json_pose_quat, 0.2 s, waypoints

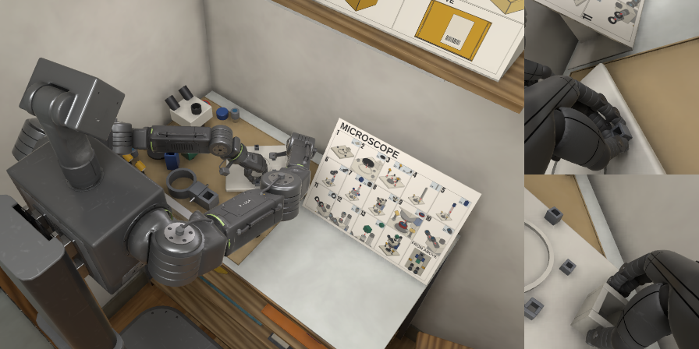R 671 -39 49, 1 0 -100, 76 66 1, 33, tips 13 15 105, 20 61 105, 6 61 106, -9 36 47, -18 35 43. L 543 -1 36, 0 -1 -100, -67 74 -1, 3, tips 14 -32 103, 20 -52 106, 5 -43 103, -9 -36 47, -18 -35 43. Base. Camera -182 -638 1278, 48 40 -78, 64 -77 0
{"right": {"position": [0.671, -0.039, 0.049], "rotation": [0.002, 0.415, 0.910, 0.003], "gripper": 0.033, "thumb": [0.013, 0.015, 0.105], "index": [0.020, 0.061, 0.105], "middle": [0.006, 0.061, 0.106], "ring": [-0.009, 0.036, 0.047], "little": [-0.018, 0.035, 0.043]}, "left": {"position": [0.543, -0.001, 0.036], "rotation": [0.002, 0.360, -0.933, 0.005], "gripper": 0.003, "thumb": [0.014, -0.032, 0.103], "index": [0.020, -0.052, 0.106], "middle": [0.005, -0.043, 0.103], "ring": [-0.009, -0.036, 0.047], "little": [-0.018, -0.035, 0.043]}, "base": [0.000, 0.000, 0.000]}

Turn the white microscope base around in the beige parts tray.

{"right": {"rotation": [0.000, 0.421, 0.907, 0.003], "gripper": 0.021, "thumb": [0.013, 0.016, 0.105], "ring": [-0.008, 0.034, 0.048]}, "left": {"rotation": [0.000, 0.355, -0.935, 0.002], "gripper": 0.000, "thumb": [0.014, -0.033, 0.103], "index": [0.021, -0.052, 0.106], "middle": [0.004, -0.042, 0.103], "little": [-0.018, -0.034, 0.043]}}
